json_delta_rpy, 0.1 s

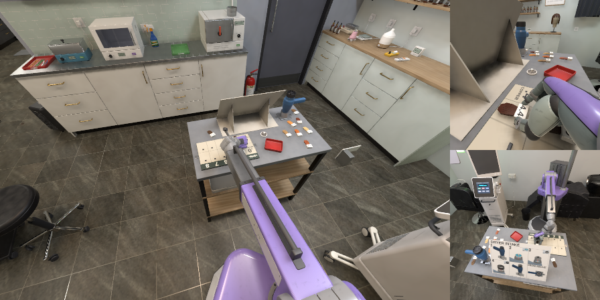R 749 369 31, 49 36 -79, 61 -80 1, 8, tips 16 26 122, 16 66 123, 7 33 70, -8 29 64, -17 31 57. Base. Head 20 50. Camera 28 199 818, 60 22 -77, 34 -94 0

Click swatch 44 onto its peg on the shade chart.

{"arm": {"grip": 0.00}}
